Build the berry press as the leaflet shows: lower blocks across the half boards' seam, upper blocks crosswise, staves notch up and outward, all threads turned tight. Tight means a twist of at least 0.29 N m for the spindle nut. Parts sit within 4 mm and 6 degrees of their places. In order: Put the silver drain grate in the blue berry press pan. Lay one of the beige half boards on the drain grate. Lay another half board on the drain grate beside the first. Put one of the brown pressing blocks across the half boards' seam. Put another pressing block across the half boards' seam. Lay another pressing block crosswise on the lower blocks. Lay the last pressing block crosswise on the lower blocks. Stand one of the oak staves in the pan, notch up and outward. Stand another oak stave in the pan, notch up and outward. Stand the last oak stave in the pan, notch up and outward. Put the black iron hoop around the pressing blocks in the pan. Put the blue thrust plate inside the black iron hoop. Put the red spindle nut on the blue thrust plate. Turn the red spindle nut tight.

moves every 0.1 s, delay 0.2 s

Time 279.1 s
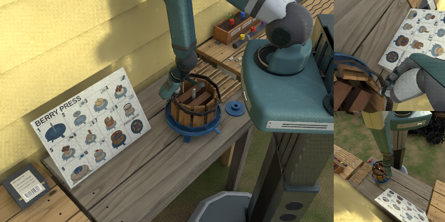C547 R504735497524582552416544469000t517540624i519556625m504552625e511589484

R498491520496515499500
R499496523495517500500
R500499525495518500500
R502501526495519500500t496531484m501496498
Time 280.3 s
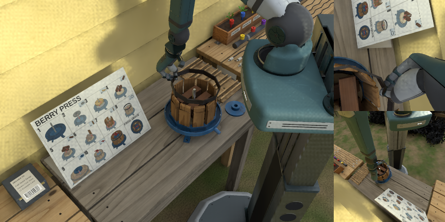C547 R505734519543590509411540524000t515539624i519555625m505553625e523589497

R507503511498510499500
R506502508499507499500
R504500505499505499500
R503499503
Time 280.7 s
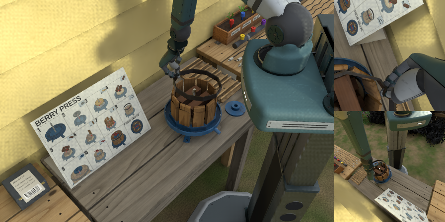C547 R508736524543590498416540537000t514539624i519554625m505554626e525591500

Ri500482491m500492496
R502499501
hold
Rt501531484i497485493
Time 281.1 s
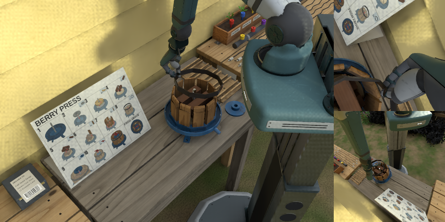C547 R508736524542591496417540539000t513539624i523553625m505555626e526591501

Ri496487494m500489495
R501499500
R501499499t504531484
R501499499
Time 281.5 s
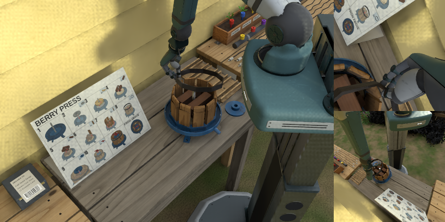C547 R508736524542591496417540539000t511539624i522552624m505557626e525592501

Rt506531484i498485493
hold
hold
R502495501
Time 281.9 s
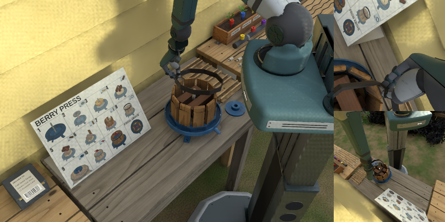C547 R508736523542591496417540539000t511539624i521553624m505556626e525591500

R502492501t507531484i499484493
R501489499500500499500
R501489497501499500500
R499490493502497501500
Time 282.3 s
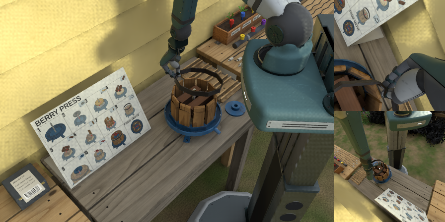C547 R508735523542591496417540539000t512539624i520554625m505556626e526589500

R498492489503495501500t507532484
R497495485504494502500
R496497484505494503500
R496498483505494503500
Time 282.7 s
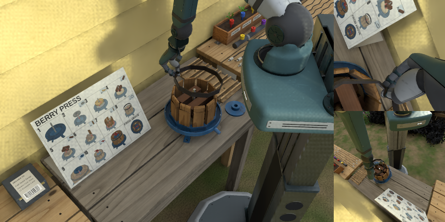C547 R506731519539592503414535536000t512539624i519554625m505556626e524586496

R497498484505494502500t508532484m499489495
R498498486504495502500
R498499489503496501500
R499499493502497500500
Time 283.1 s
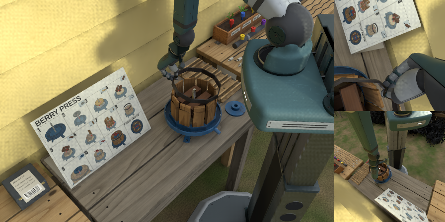C547 R504731512533594513409528531000t514539624i519554625m503555625e521585493

R500499497i501481491m502493496
R501499499500500499500
hold
Rt500530484i503480491
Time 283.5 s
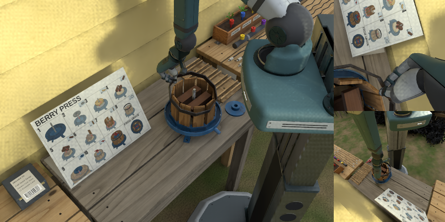C547 R503731510531594515408526529000t519540624i516555625m504552624e520585492

hold
Rt495529485m500494497
Ri499481491
R499499499
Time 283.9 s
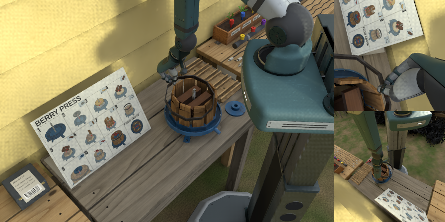C547 R504731510531594515408526529000t523541624i523556626m505549622e520585492

Rt492530484i495482492
R499499500500500499500i493485494
Rm501490494
Ri500482492m501489494
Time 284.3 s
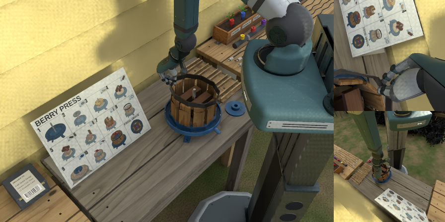C547 R503731510531594515408526529000t518540624i521554625m504553625e520585492

hold
Rt496531484i495485493
Ri492490496
hold
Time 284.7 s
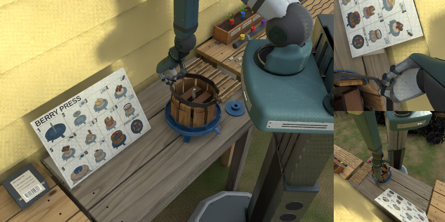C547 R503731510531594515408526529000t518538625i528551624m505553624e520585492

Ri496487494
Ri498485493m500489494
hold
hold
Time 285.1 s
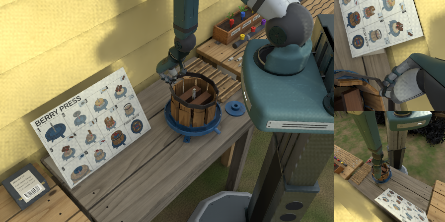C547 R503731510531594515408526529000t516539624i520554625m505553624e520585492

hold
R501499500500500499500
hold
R502499501
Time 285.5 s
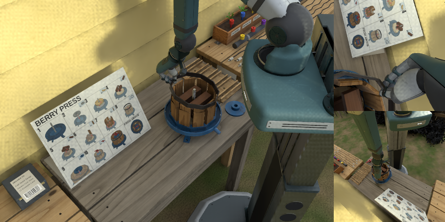C547 R503731510531594516408526529000t516538624i521553625m506553624e520585492

hold
hold
hold
Rm499488493
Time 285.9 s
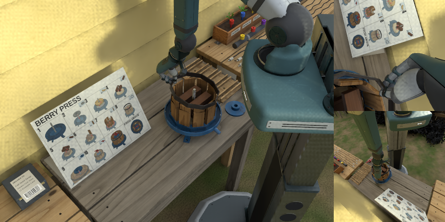C547 R503731510531594516408526529000t516538624i521553625m506553624e520585492

hold
hold
R501499501
hold
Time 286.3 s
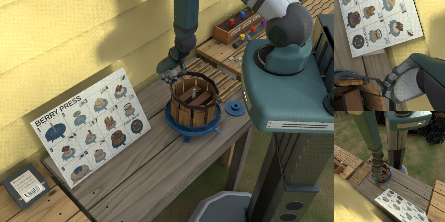C547 R503731510531594516408526529000t515538624i521554625m502551623e520585492

Rm503489493
hold
hold
Ri499486494m499489494
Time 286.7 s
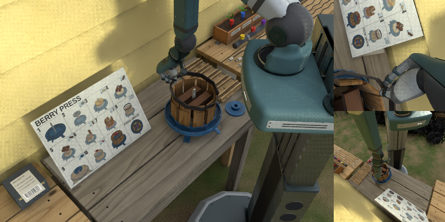C547 R503731510531594516408526529000t516538624i521554625m505552623e520585492

hold
hold
hold
hold
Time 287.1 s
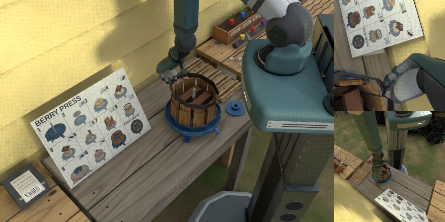C547 R503731510531594516408526529000t516538624i522553625m507553623e520585492

R500500502499500498500
R500500503498500497500
R500501503497501496500
R499501504496501496500i498487494m498488493
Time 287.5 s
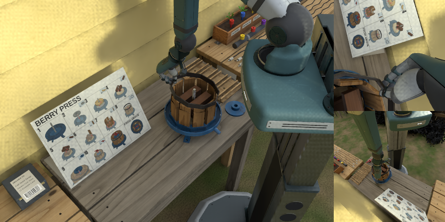C547 R503731510532594515408527528000t516538624i522553625m507553623e520585492

R499501504496501496500
R499501504497501496500
R500501504497500496500m503488493
R500501503497500496500
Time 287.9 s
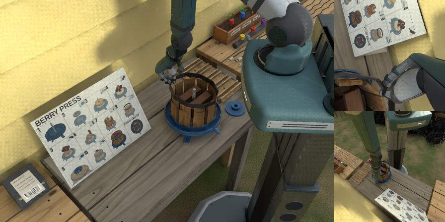C547 R502732511536593510410532528000t516538624i522554625m502551622e520586492

R500500502
Rm498488494
hold
hold
